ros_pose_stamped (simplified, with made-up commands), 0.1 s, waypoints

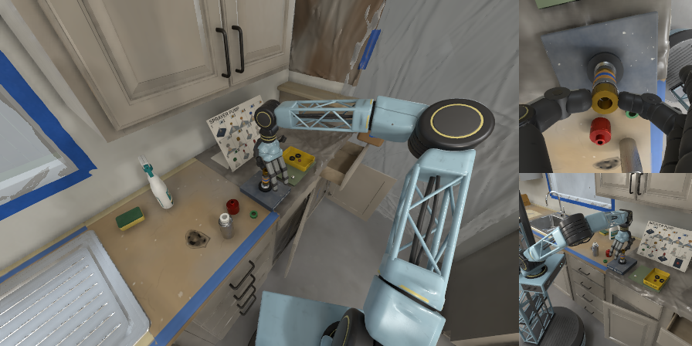R 630 287 1054, 0 1 -100, -69 -73 0, 26, tips 0 -26 157, 30 95 176, 0 23 160, -30 96 176. Base. Head 10 44. Camera 21 217 1640, 71 12 -70, 17 -99 0
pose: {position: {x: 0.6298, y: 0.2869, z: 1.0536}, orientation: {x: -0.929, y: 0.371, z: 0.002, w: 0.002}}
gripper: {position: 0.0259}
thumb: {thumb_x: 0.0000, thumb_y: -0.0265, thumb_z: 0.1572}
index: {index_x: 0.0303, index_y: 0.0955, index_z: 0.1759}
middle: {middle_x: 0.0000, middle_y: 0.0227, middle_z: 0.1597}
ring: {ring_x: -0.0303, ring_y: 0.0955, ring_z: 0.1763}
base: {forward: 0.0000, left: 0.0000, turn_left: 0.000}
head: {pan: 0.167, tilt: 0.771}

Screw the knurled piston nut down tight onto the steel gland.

pose: {position: {x: 0.6292, y: 0.2867, z: 1.0514}, orientation: {x: -0.928, y: 0.373, z: 0.006, w: 0.002}}
gripper: {position: 0.0119}
thumb: {thumb_x: 0.0000, thumb_y: -0.0188, thumb_z: 0.1541}
index: {index_x: 0.0303, index_y: 0.0953, index_z: 0.1760}
middle: {middle_x: 0.0000, middle_y: 0.0104, middle_z: 0.1541}
ring: {ring_x: -0.0303, ring_y: 0.0954, ring_z: 0.1765}
base: {forward: -0.0006, left: 0.0000, turn_left: 0.000}
